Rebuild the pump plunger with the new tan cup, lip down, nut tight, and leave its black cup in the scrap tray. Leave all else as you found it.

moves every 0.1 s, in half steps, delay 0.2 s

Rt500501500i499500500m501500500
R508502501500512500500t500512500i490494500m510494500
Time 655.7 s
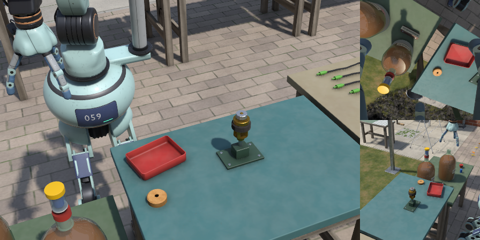C537 R412636472500600500595500531142t500418647i571541647m429541647e413558557

R522506504500530500500
R544510508500550500500t500510499i491495499m509495499
R565514510500570500500t500507499i491495499m509495499
R585520513500580500500t500506500i490495500m510495500
R597524515501584498500t500505500i490494500m510494500
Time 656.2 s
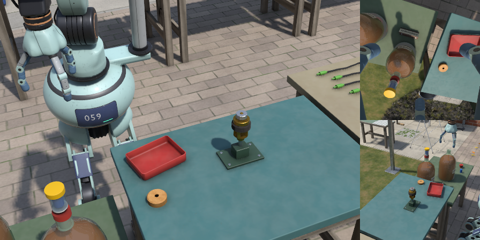C537 R418637473500600500600500503121t500432647i559534647m441534647e414557558

R602524518501582498500t500506500i489494500m511494500
R601522517501582498500t500507500i490494500m510494500
R601524517501582498500t500508500i490494500m510494500
R603526516500582500500t500509500i490494500m510494500
R603526516500584500500t500509500i490494500m510494500
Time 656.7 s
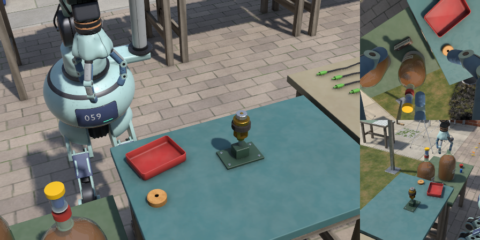C537 R445643477499600500574500433090t500442646i543525647m457525647e416558556

R602524518499582497500t500509500i490494500m510494500
R602524518499582497500t500511500i491495500m509495500
R603524516501584498500t500512500i496497500m504497500
R601526515501582498500t500512500i497498500m503498500
R603526516499582497500t500504499i493496498m507496498
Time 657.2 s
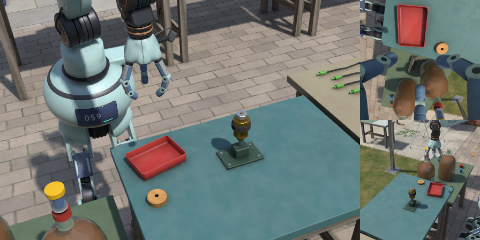C537 R472650482499600500506500400057t500457647i529517647m471517647e424561550

R602526518499584497500t500516494i476486489m524486489
R602526518501584498500t500506499i493496498m507496498
R603526516501584498500t500517495i485491492m515491492
R603528516500584500500t500495503i514508505m486508505
R601528517498582499500i514508505m486508505
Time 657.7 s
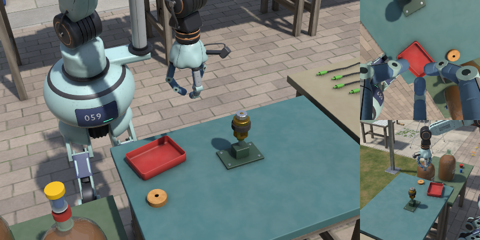C537 R500657486500600500435500424023t500474644i514508642m486508642e437567542

R601528517499584497500
R589526515499572497500
R577524512500558500500
R555520508500536500500
R530518505
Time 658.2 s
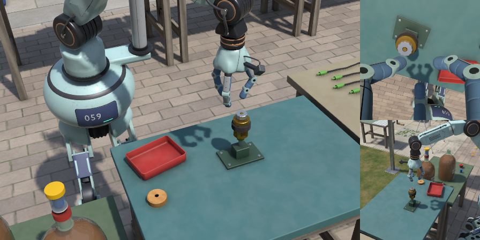C537 R526664490499600500401499486045t500469646i527515646m473515646e455579537

R513512501499504497500
hold
hold
R497502501
R499512504500508500500
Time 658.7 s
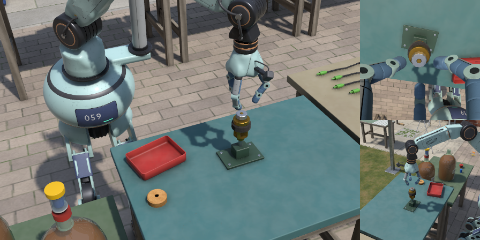C537 R532667491500600500400500498046t500469646i527515646m473515646e461584536

R498524506500520500500
R500542506500532500500
R498554506500538500500
R499550504500534500500
R499534502500524500500t500505500i496498500m504498500
